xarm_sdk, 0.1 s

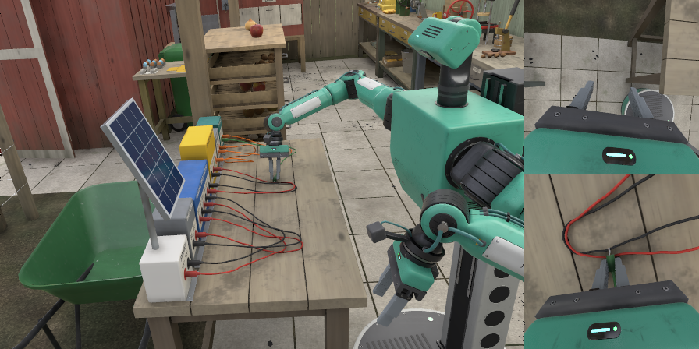R 469 -479 859, 10 41 -91, 97 -23 0, 14. L 397 448 1034, 41 -10 -91, -25 -97 0, 66. Base. Camera 647 1037 1610, -8 -90 -44, -99 12 -8
right.set_servo_cartesian([469.4, -478.9, 858.8, 179.8, -24.8, 77.0])
right.set_gripper_position(105)
left.set_servo_cartesian([396.6, 447.9, 1034.0, -179.9, -25.1, -14.5])
left.set_gripper_position(512)
base.move(0.0, 0.0, 0.0)

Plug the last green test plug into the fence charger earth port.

right.set_servo_cartesian([469.3, -479.3, 868.8, 179.8, -24.8, 77.0])
right.set_gripper_position(0)
base.move(0.2, 0.0, 0.0)
